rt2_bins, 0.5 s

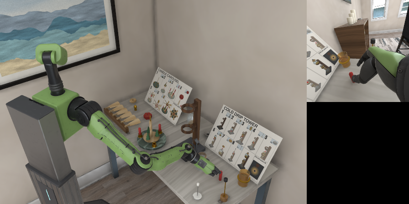R 428 -696 847, 60 -30 -74, -42 -91 3, 21, tips 15 21 124, 15 72 126, 6 43 74, -10 41 66. Base. Camera -667 -1070 2052, 68 48 -55, 55 -83 -4

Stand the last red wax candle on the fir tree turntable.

0 131 120 116 131 123 135 199 128 128 128 128 128 128 128 128 128 128 128 128 128 128 128
